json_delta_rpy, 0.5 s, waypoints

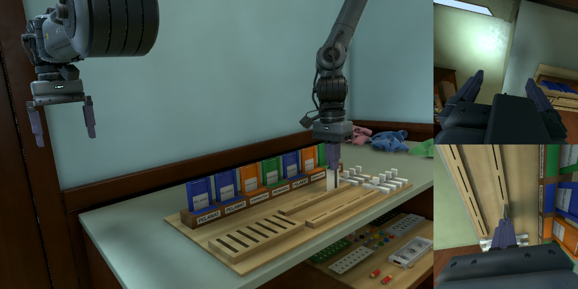R 293 -340 93, 0 0 -100, 100 0 0, 1. L 526 277 259, 0 0 -100, 0 -100 0, 94. Base. Camera -225 380 349, 82 -54 -20, -56 -82 -9

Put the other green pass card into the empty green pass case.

{"right": {"position": {"x": 1.9, "y": -2.3, "z": 33.6}, "rotation": {"roll": 0.0, "pitch": 0.0, "yaw": -2.4}, "grip": 0.00}, "left": {"position": {"x": -0.1, "y": 0.1, "z": 0.0}}, "base": {"forward": 0.0, "left": 0.1, "turn_left": 0.0}}
